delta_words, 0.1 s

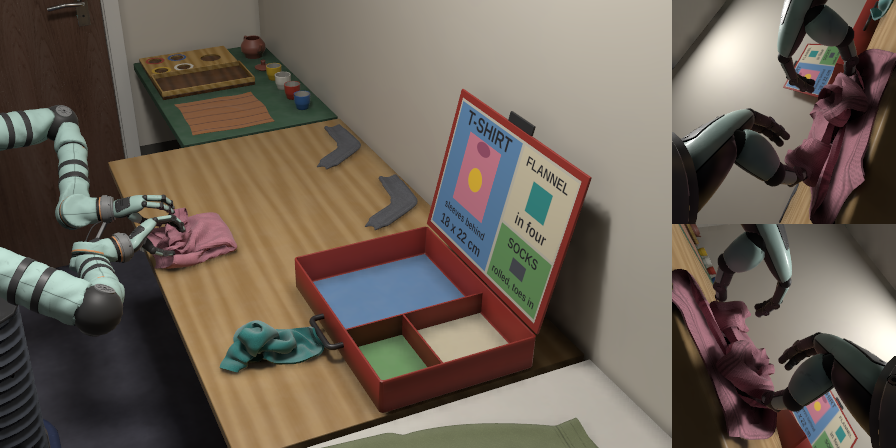R -384 1046 1700, 76 58 31, 33 -75 58, 44, tips 12 11 104, 18 67 105, 3 67 105. L -427 1044 1807, 76 57 32, -64 75 18, 43, tips 13 -11 105, 18 -67 106, 4 -67 106. Base. Camera 1882, -1 51 86, 100 2 0

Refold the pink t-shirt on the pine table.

R left 4 up 2 near 2 tipleft 1 close 1t500501501i500499500m500499500 L left 4 up 1 near 1 tipleft 1 close 1t500499500i500500500m500500500 B500500500
